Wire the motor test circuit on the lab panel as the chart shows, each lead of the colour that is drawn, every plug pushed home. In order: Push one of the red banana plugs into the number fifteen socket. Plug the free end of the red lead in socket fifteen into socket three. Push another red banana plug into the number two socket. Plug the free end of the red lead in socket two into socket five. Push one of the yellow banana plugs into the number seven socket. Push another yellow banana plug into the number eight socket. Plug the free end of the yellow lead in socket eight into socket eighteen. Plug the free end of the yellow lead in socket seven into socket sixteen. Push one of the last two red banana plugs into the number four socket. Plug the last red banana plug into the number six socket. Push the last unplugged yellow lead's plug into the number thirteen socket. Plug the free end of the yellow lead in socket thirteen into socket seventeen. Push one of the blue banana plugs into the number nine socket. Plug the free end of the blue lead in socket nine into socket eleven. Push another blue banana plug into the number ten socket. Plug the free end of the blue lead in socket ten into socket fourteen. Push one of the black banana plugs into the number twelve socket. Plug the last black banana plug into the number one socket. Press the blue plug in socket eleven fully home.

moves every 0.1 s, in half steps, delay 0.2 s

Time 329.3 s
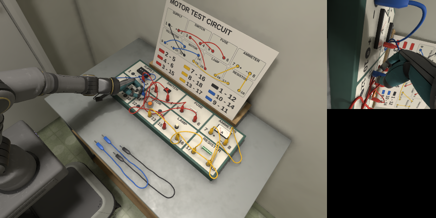C557 R486671375575561473538495592001t507530603i514551606m505538553e411589315

Rt501494500i499505500m500500501
Rt502492501i499507500m500499504
Rt503494501i500505500m500498506
R502498500i500501500m500499503
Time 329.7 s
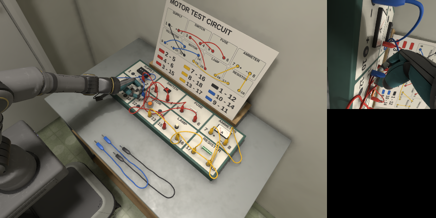C557 R486671375574561473538495592007t509526604i513555605m505538553e410589314

R502494500t502499500m500500502
R502490500500498500500t502504500m500500505
R502490500t501506500i500496500m500500505
Rt501505500i500495500
